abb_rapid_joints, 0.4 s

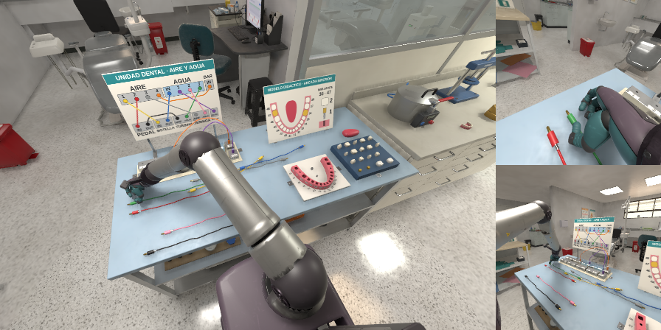R joints -22 71 16 64 50 18 -48, 592 453 842, -26 37 -89, 82 58 0, 13, tips 17 27 106, 18 67 107, 6 43 74, -10 40 66, -21 39 59. Torso joints 725. Base. Camera 16 130 1606, 60 -21 -77, -33 -94 0
MoveAbsJ [-22.1,70.8,16.5,64.1,50.5,17.6,-48.2], vmax, fine, tool0;
g_MoveTo 12.8;
Set_thumb [17.1,27.3,106.1];
Set_index [17.6,66.9,107.2];
Set_middle [6.4,43.4,74.1];
Set_ring [-9.7,40.2,65.9];
Set_little [-21.0,39.4,59.2];
Set_torso [725.4];
Set_base [0.0,0.0,0.0];

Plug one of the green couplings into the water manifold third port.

MoveAbsJ [-21.8,74.6,19.2,62.7,50.7,14.8,-50.9], vmax, fine, tool0;
g_MoveTo 12.7;
Set_middle [6.4,43.4,74.2];
Set_little [-21.7,39.1,59.4];
